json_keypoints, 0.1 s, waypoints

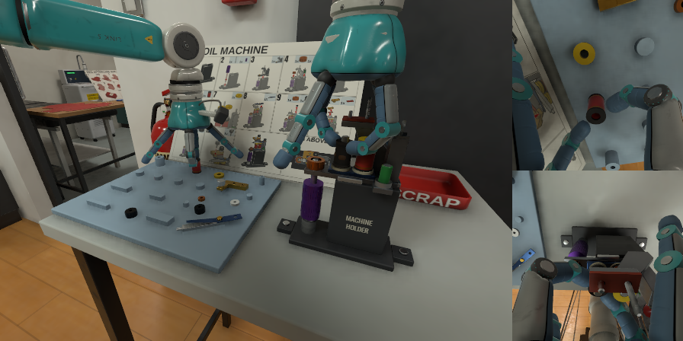R 431 37 130, 0 0 -100, -69 -72 0, 14, tips 0 -14 111, 81 0 120, 0 13 111, -80 0 121. L 533 323 33, 0 -1 -100, -86 -52 1, 27, tips 0 20 111, 95 0 110, 0 -20 111, -96 0 109. Base. Head 22 24. Camera 162 35 216, 85 34 -41, 37 -93 0
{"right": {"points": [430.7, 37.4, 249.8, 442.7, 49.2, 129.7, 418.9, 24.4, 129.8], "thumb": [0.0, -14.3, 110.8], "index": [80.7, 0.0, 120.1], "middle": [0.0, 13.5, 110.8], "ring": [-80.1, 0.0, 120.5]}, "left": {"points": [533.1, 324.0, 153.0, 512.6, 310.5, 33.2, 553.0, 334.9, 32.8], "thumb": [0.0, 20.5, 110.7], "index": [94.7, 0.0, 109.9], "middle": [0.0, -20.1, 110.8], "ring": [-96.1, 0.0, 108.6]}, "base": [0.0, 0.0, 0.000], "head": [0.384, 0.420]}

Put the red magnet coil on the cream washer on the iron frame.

{"right": {"points": [431.3, 36.9, 250.1, 438.0, 44.3, 130.1, 423.6, 29.1, 130.2], "thumb": [0.0, -9.3, 107.5], "index": [81.8, 0.0, 119.0], "middle": [0.0, 7.2, 107.3], "ring": [-84.0, 0.0, 117.6]}, "left": {"points": [532.8, 324.4, 150.0, 512.2, 311.0, 30.2, 552.6, 335.5, 29.9], "thumb": [0.0, 19.6, 110.8], "index": [95.3, 0.0, 109.6], "middle": [0.0, -20.8, 111.8], "ring": [-95.8, 0.0, 108.7]}, "base": [0.1, 0.0, 0.000], "head": [0.381, 0.411]}
